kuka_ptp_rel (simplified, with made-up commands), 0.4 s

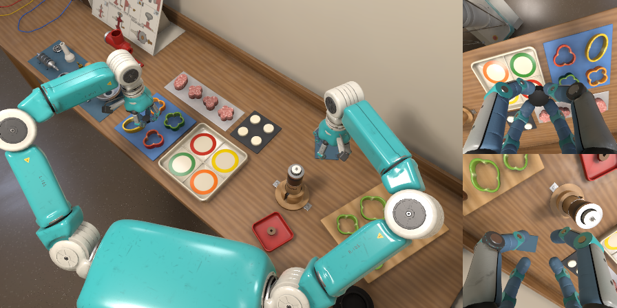R joints 136 73 -113 93 127 -91 -23, 451 -306 245, 0 0 -100, 49 87 0, 40, tips 0 -27 124, 27 0 123, 0 26 124, -27 0 124. L joints 144 61 -122 92 -44 83 133, 453 232 250, 1 0 -100, -2 100 0, 20, tips 0 15 123, 17 0 122, 0 -18 123, -16 0 123. Torso joints 349. Base. Camera -135 -227 1166, 48 17 -86, 23 -97 -6

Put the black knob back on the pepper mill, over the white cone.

R: PTP_REL {A1 -0.01, A2 0.25, A3 -0.02, A4 0.13, A5 -0.10, A6 -0.03, A7 -0.09}
R: GRIP(40.3)
L: PTP_REL {A1 -0.12, A2 -0.30, A3 0.08, A4 -0.19, A5 0.07, A6 -0.07, A7 0.07}
L: GRIP(4.7)
SET_base({forward 0.6, left 6.0, turn_left -7.85})
